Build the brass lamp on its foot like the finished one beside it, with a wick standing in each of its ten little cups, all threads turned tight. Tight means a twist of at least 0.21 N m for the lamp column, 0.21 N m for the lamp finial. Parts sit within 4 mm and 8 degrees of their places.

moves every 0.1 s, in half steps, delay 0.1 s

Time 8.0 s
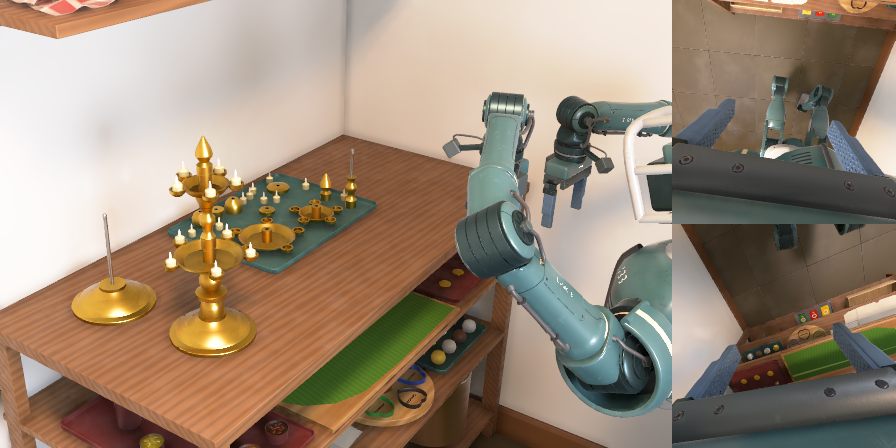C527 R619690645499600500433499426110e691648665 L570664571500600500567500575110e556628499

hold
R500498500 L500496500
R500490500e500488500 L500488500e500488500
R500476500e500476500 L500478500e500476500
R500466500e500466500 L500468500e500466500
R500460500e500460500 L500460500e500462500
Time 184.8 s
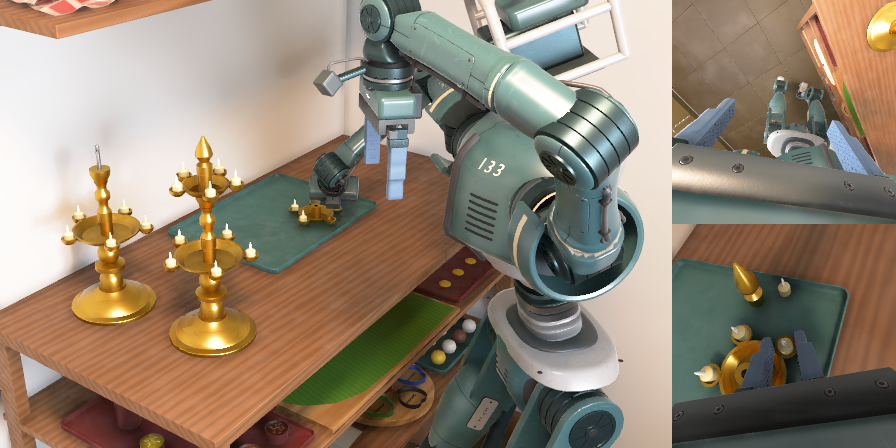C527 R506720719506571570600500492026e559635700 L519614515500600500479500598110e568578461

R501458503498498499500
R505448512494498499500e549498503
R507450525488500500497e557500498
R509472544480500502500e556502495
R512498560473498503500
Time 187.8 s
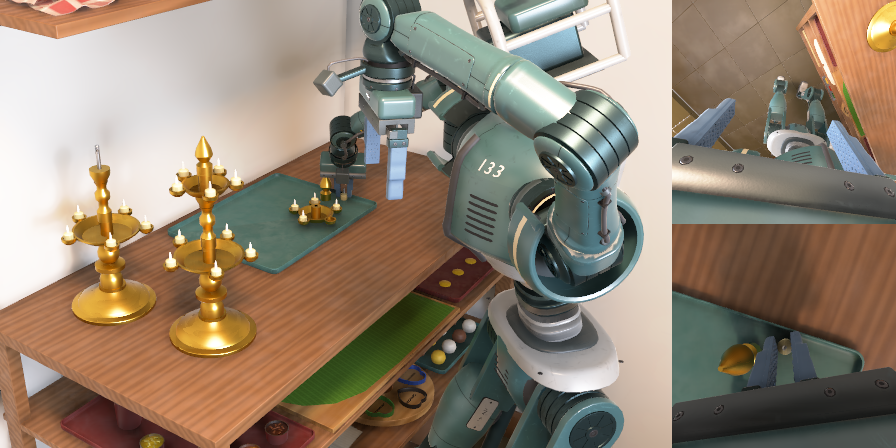C527 R510724742503591542600500493017e571636700 L519614515500600500479500598110e568578461

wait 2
R500480500
R498458499
R499436495
R498426487
R494436471e525500496 Le500498500
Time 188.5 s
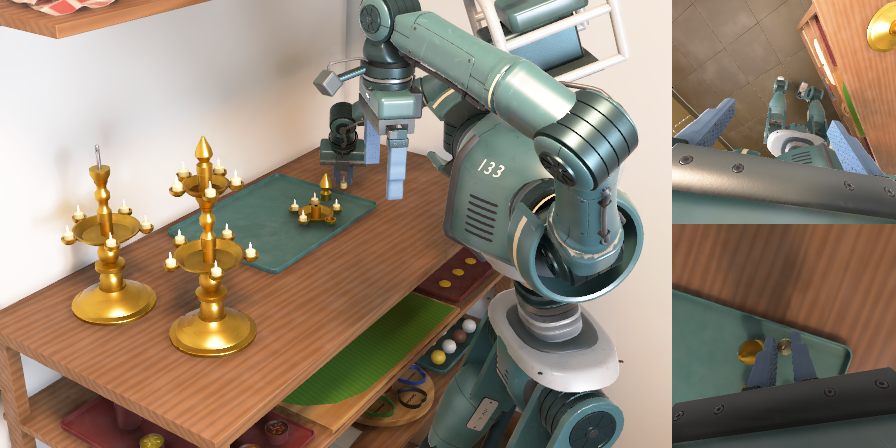C527 R510711741503591542600500493017e576635699 L519614515500600500479500598110e568578461

R489454452
R483470430
R481486413
R480504407
R480522410e472506505 Le500498500
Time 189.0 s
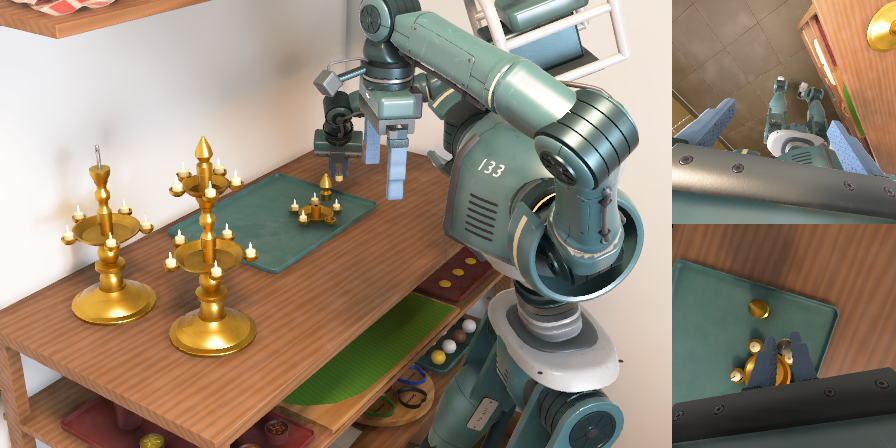C527 R506704724503591542600500493017e578634699 L519614515500600500479500598110e568578461

R483542418
R485552431
R490546453
R494532471500500500500
R496518486
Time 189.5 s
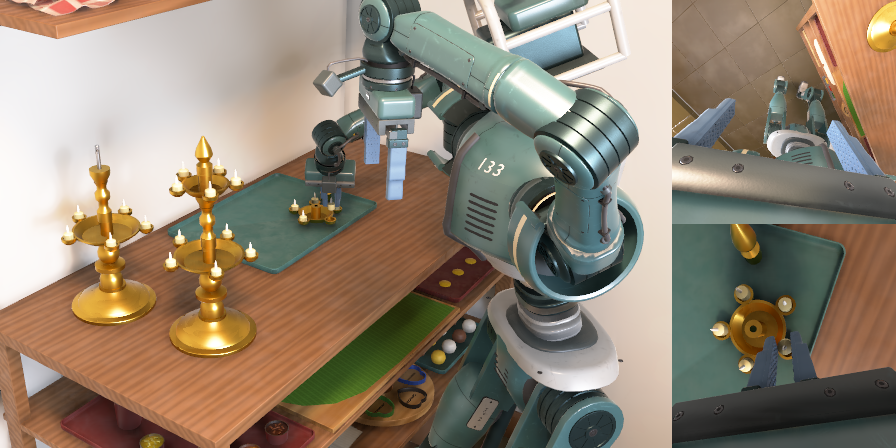C527 R502716706503590542600500493017e567635700 L519614515500600500479500598110e568578461

R499506495
hold
hold
R500510500
R500518500
R500520500
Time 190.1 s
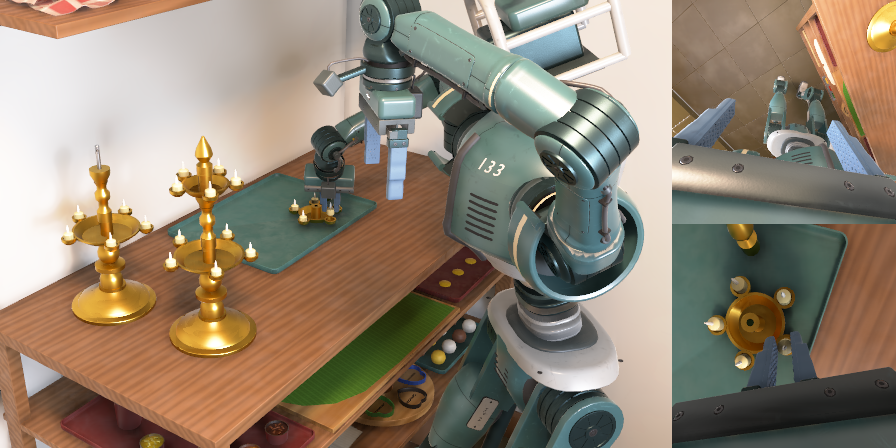C527 R502718705503591542600500493017e565635700 L519614515500600500479500598110e568578461

R500514500
R500508500
R500504500500500500509
hold
hold
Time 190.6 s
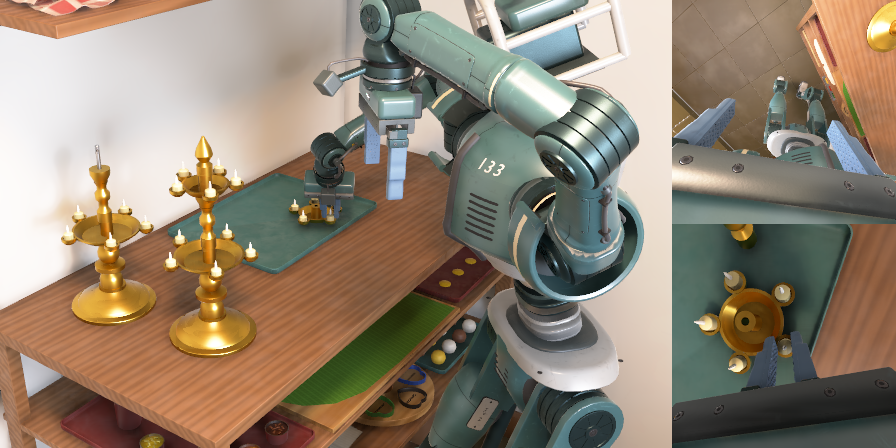C527 R502721705503591542600500493026e564635700 L519614515500600500479500598110e568578461

hold
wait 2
R500484500
R500468500500500500509
R494466506503502499500
R486474517508506498500
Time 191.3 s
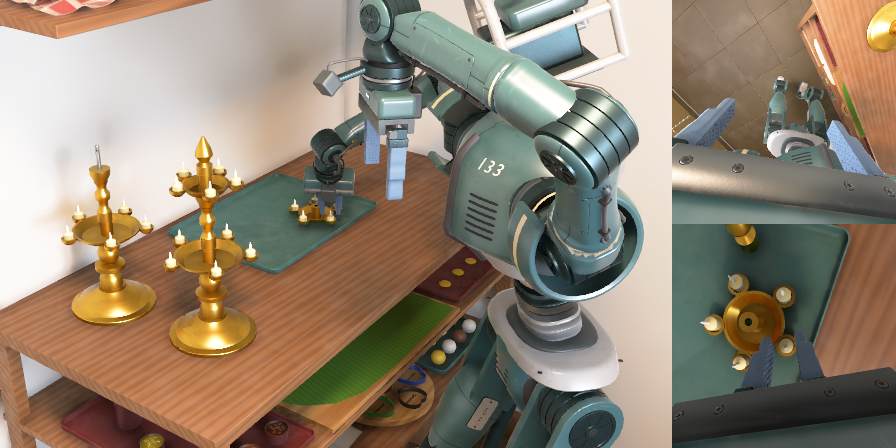C527 R502716705503591542600500493032e566635700 L519614515500600500479500598110e568578461

R470488531515508497500
R463498541520510498500
R469502538520510498500
R477502528514506499500
R489500515507504500500
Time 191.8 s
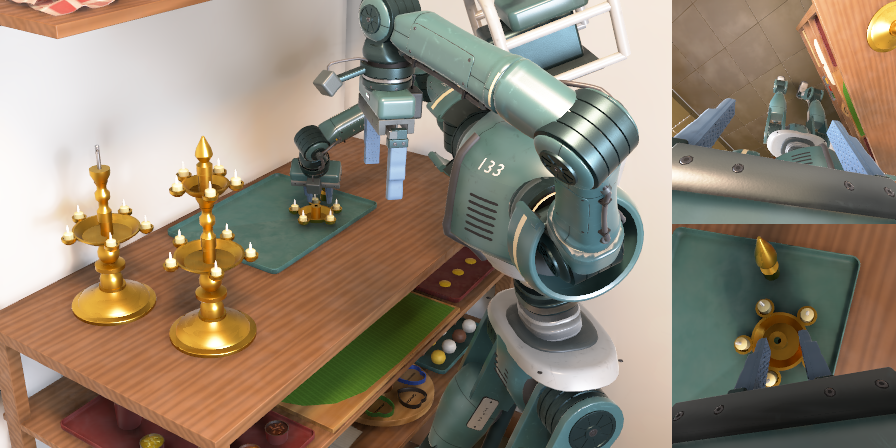C527 R495714713508584554599500485035e556635700 L519614515500600500479500598110e568578461

R497500505
hold
hold
R500518500502498501500
R499534502
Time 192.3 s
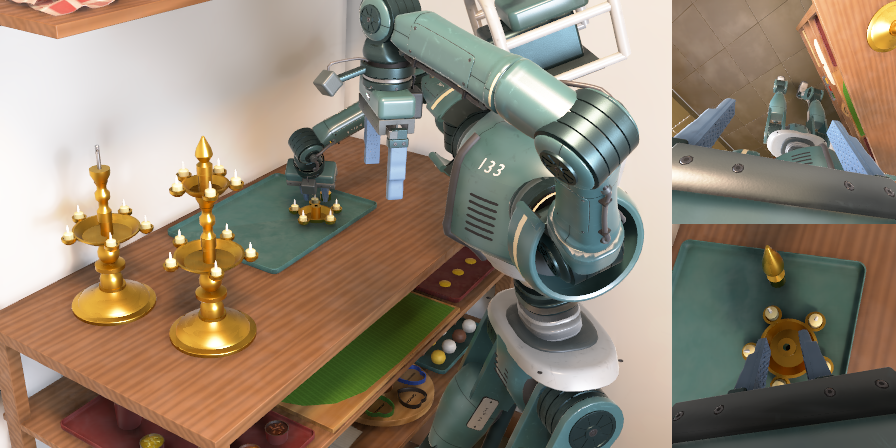C527 R493716715509582556599500484035e553636699 L519614515500600500479500598110e568578461

R499536502
R498528499
R500518500
R500510500500500500477
hold
